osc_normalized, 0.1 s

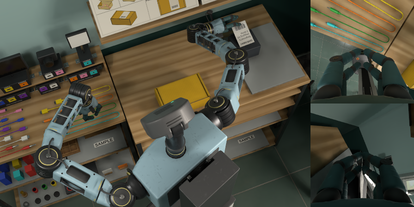R 416 -710 955, -33 -94 -13, -40 1 91, 0, tips 18 -6 131, 19 7 131, -19 5 131, -19 -8 131. L 508 87 957, 9 -5 -99, 2 -100 5, 5, tips 19 10 131, 19 -11 131, -19 -11 131, -19 10 131. Base. Camera -344 308 2504, 40 -26 -88, -66 -75 -8

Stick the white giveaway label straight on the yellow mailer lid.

[0.012, 0.015, 0.050, -0.046, 0.024, 0.047, 1.00, 0.000, 0.000, 0.000, 0.000, 0.000, 0.000, 0.000, 0.000, 0.000, 0.000, 0.000, 0.000, 0.000, 0.000, 0.000, 0.000, 0.000, 0.000, 0.92, 0.000, 0.000, 0.000, 0.000, 0.000, 0.000, 0.000, 0.000, 0.000, 0.000, 0.000, 0.000, 0.000, 0.000, 0.000]
